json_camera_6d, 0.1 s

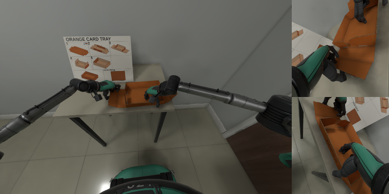R 39 30 595, 5 65 76, -67 -54 51, 74, tips 15 2 124, 24 91 126, 6 91 126, -10 40 66, -21 39 60. L -206 -15 632, 4 50 86, -67 65 -35, 27, tips 16 -17 107, 16 -76 108, 6 -43 75, -10 -40 66, -21 -39 59. Camera 490, 1 -65 -76
{"right": {"position": [0.039, 0.030, 0.595], "rotation": [-0.739, 0.535, -0.410, -0.672, -0.537, 0.510], "gripper": 0.074, "thumb": [0.015, 0.002, 0.124], "index": [0.024, 0.091, 0.126], "middle": [0.006, 0.091, 0.126], "ring": [-0.010, 0.040, 0.066], "little": [-0.021, 0.039, 0.060]}, "left": {"position": [-0.206, -0.015, 0.632], "rotation": [0.737, 0.566, -0.369, -0.674, 0.652, -0.347], "gripper": 0.027, "thumb": [0.016, -0.017, 0.107], "index": [0.016, -0.076, 0.108], "middle": [0.006, -0.043, 0.075], "ring": [-0.010, -0.040, 0.066], "little": [-0.021, -0.039, 0.059]}}

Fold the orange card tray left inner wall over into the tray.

{"right": {"position": [0.039, 0.038, 0.602], "rotation": [-0.735, 0.538, -0.412, -0.673, -0.509, 0.537], "gripper": 0.076, "thumb": [0.015, 0.002, 0.124], "index": [0.025, 0.096, 0.125], "middle": [0.006, 0.092, 0.126], "ring": [-0.010, 0.040, 0.066], "little": [-0.021, 0.039, 0.060]}, "left": {"position": [-0.194, -0.031, 0.619], "rotation": [0.740, 0.549, -0.389, -0.668, 0.667, -0.329], "gripper": 0.028, "thumb": [0.016, -0.017, 0.106], "index": [0.016, -0.076, 0.108], "middle": [0.006, -0.043, 0.075], "ring": [-0.010, -0.040, 0.066], "little": [-0.021, -0.039, 0.060]}}
